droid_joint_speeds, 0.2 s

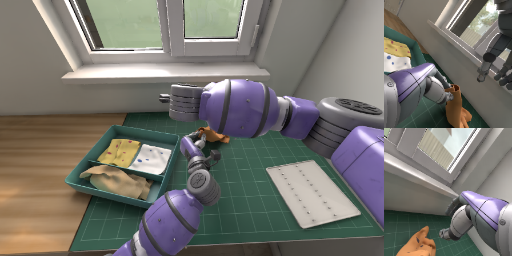R joints 103 17 -86 102 16 -114 101, 585 -57 206, 38 -22 -90, 75 -49 44, 42, tips 15 18 125, 21 75 125, 4 75 125, -12 76 121. L joints 35 3 -46 104 -57 -66 142, 542 -18 106, 85 -44 -30, -46 -89 0, 0, tips 15 -38 125, 22 -51 126, 2 -48 125, -12 -47 122. Torso joints 429. Base. Head 2 45. Camera 168 3 514, 71 3 -71, 4 -100 0

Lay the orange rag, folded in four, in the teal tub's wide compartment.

[0.00, 0.00, 0.01, 0.00, 0.02, 0.00, -0.02, 0.56, 0.000, 0.000, 0.000, 0.000, 0.000, 0.000, 0.000, 0.000, 0.000, 0.000, 0.000, 0.000, 0.00, 0.00, 0.00, 0.00, 0.00, 0.00, 0.00, 1.00, 0.000, 0.000, 0.000, 0.000, 0.000, 0.000, 0.000, 0.000, 0.000, 0.000, 0.000, 0.000, 0.000, 0.000, 0.000, 0.00, 0.00, 0.00]
